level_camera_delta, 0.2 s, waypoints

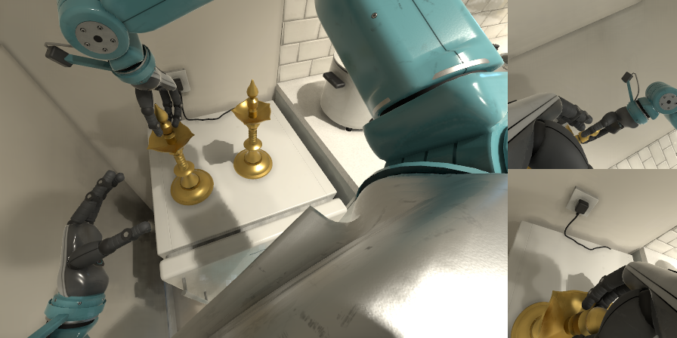R -196 307 351, -7 97 -25, 26 26 93, 33, tips 15 23 124, 24 70 125, 6 70 126. L -197 284 149, 69 -35 63, 67 0 -74, 96, tips 15 12 123, 21 -106 124, 4 -106 125. Base. Head -43 53. Camera 562, 0 80 60, 100 0 0

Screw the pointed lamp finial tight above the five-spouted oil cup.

R499500500500399500501t500500500i500500500m500500500 L500500500499500500500 B500500500 E505497
